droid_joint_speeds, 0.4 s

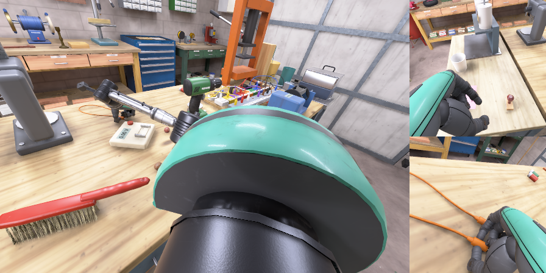R joints 53 53 -30 63 21 -79 82, 584 -606 -5, 19 -2 -98, 12 -99 4, 2, tips 18 34 105, 18 59 108, 6 43 74, -10 40 65, -22 39 59. L joints 16 100 15 107 129 -71 12, 426 298 280, -16 -45 -88, -95 31 1, 10, tips 15 -29 124, 15 -65 126, 7 -43 74, -10 -40 66, -22 -39 59. Torso joints 247. Base. Head -74 34. Camera 78 -84 415, 16 -79 -59, -95 -28 12

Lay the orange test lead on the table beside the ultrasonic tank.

[0.05, 0.03, 0.02, 0.06, 0.01, -0.09, -0.04, 1.00, 0.001, 0.008, -0.003, 0.001, -0.008, -0.002, 0.000, 0.000, -0.010, 0.000, 0.000, -0.006, 0.002, 0.003, -0.008, 0.03, -0.03, -0.01, 0.00, -0.02, -0.02, 0.01, 0.89, 0.000, 0.000, 0.000, 0.000, 0.000, 0.000, 0.000, 0.000, 0.000, 0.000, 0.000, 0.000, 0.000, 0.000, 0.000, 0.000, 0.000, 0.000, 0.000, 0.00, 0.00]
